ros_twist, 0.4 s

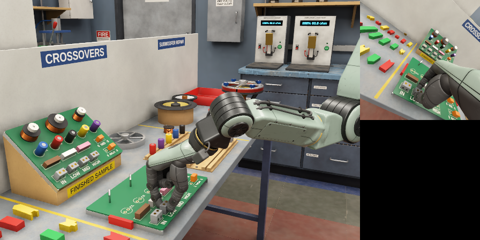R 250 591 887, 7 4 -100, 90 42 8, 1, tips 19 42 148, 22 69 150, 8 54 76, -14 52 67. Base. Camera -332 948 1279, 79 -54 -28, -56 -83 0

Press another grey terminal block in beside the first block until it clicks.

twist: {linear: {x: 0.000, y: 0.000, z: 0.046}, angular: {x: 0.00, y: 0.00, z: 0.00}}
gripper: {position: 0.000}
thumb: {thumb_x: 0.000, thumb_y: 0.000, thumb_z: 0.000}
index: {index_x: 0.000, index_y: 0.000, index_z: 0.000}
middle: {middle_x: 0.000, middle_y: 0.000, middle_z: 0.000}
ring: {ring_x: 0.000, ring_y: 0.000, ring_z: 0.000}
cmd_vel: {linear: {x: 0.000, y: 0.000}, angular: {z: 0.000}}
